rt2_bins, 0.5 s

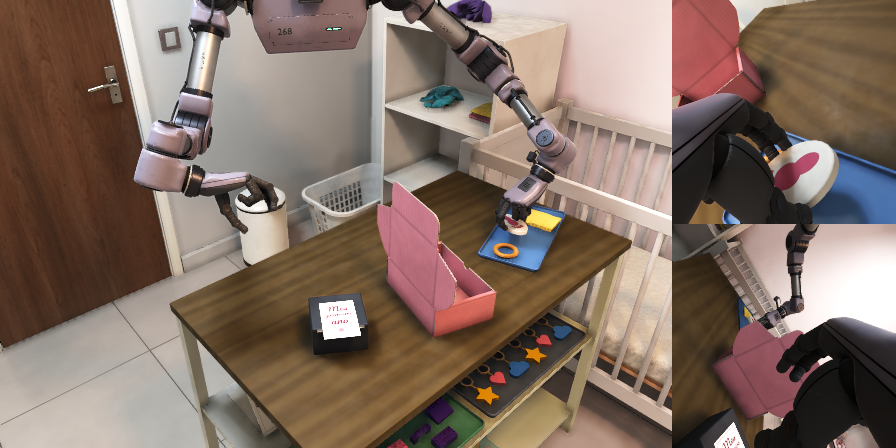R 487 -162 1074, 23 52 -82, -46 80 38, 60, tips 15 9 125, 24 85 126, 5 84 125, -11 40 66, -27 38 60. L 275 515 868, 0 0 -100, -30 95 0, 53, tips 15 -11 124, 23 -79 125, 5 -79 125, -12 -41 58, -27 -38 54. Base. Camera 1501 -103 1656, -85 9 -52, 12 99 -3

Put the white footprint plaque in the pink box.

0 128 128 128 128 128 128 94 128 128 128 128 128 128 128 128 128 128 128 128 128 128 128 193 73 165 128 128 144 154 128 128 128 128 128 128 128 128 128 128 127 127 128 127 127 128 128 128
